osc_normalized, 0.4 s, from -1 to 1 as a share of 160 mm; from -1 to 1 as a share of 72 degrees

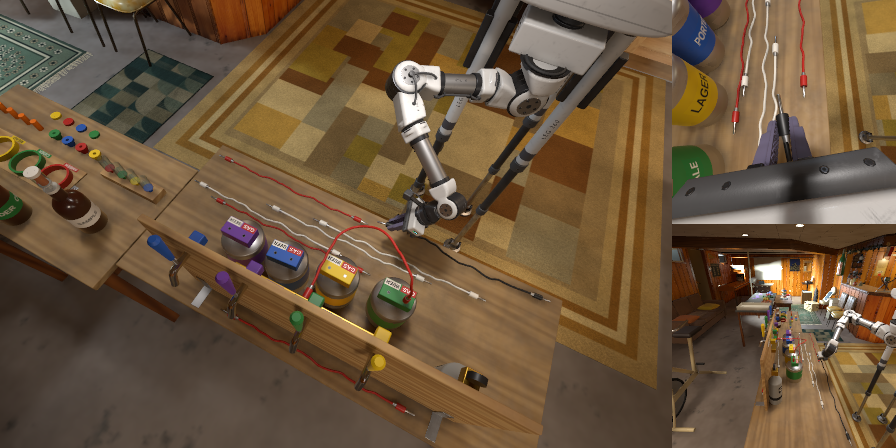R 646 -180 134, 12 -57 -81, -98 -20 -1, 16. Base. Camera 1206 -157 1085, -44 -17 -88, -46 89 5

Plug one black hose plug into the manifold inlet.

[0.342, 0.074, 0.584, 0.002, 0.001, 0.058, 1.00, 0.000, 0.000, 0.000]
